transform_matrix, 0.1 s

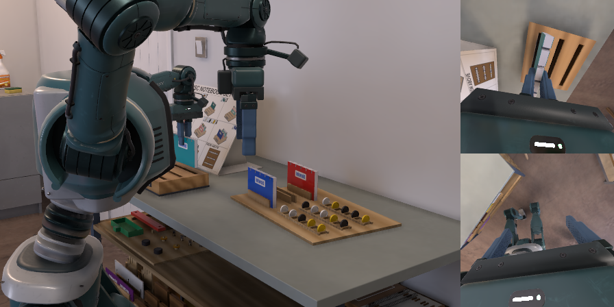R 290 -200 339, 0 0 -100, 0 -100 0, 110. L 176 710 141, -1 0 -100, -86 -52 1, 12. Base. Camera 203 -1163 546, 6 97 -23, 100 -6 0
right matrix: 1.000 -0.001 0.001 0.290 -0.001 -1.000 0.002 -0.200 0.001 -0.002 -1.000 0.339; gripper: 0.110
left matrix: 0.516 -0.856 -0.008 0.176 -0.857 -0.516 0.002 0.710 -0.005 0.006 -1.000 0.141; gripper: 0.012
base: 0.000 0.000 0.000

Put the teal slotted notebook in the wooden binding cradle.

right matrix: 1.000 -0.001 0.001 0.290 -0.001 -1.000 0.002 -0.200 0.001 -0.002 -1.000 0.338
left matrix: 0.516 -0.856 -0.009 0.174 -0.856 -0.517 0.004 0.712 -0.008 0.005 -1.000 0.133; gripper: 0.000
